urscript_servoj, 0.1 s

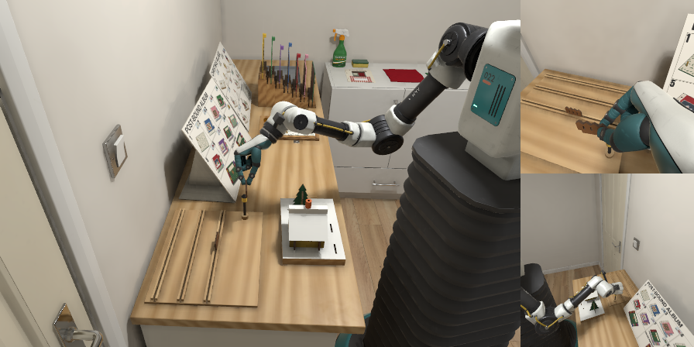R joints 13 21 100 36 -64 32, 546 -275 157, 17 55 -81, 96 -29 1, 0, tips 14 41 124, 16 54 126, 7 45 63, -10 42 56, -22 42 51. Torso joints 457. Base. Camera 713 610 810, -19 -80 -57, -97 23 0
servoj([0.2235, 0.3689, 1.7506, 0.6258, -1.1256, 0.5594])
rq_move(255)
set_thumb([0.014, 0.041, 0.124])
set_index([0.016, 0.054, 0.126])
set_middle([0.007, 0.045, 0.063])
set_ring([-0.010, 0.042, 0.056])
set_little([-0.022, 0.042, 0.051])
set_torso([0.457])
set_base([0.000, 0.000, 0.0000])

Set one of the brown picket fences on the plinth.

servoj([0.2250, 0.3586, 1.7553, 0.6141, -1.1311, 0.5604])
rq_move(254)
set_thumb([0.016, 0.053, 0.120])
set_index([0.018, 0.041, 0.121])
set_base([0.002, 0.043, -0.0495])
